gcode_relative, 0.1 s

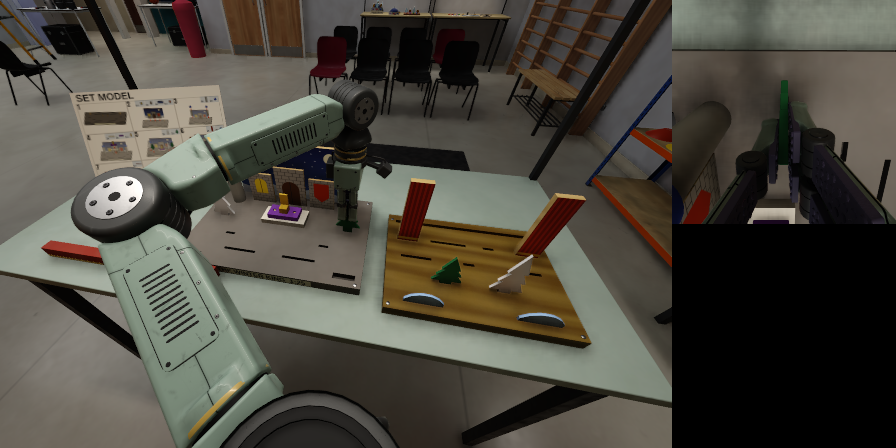R 685 -156 63, 0 0 -100, -91 42 0, 5. Base. Camera 236 -19 468, 71 -17 -69, -23 -97 0

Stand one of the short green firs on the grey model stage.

G91 G1 X0.0 Y0.1 Z-2.1 A0.0 B0.0 C0.0 S0.0
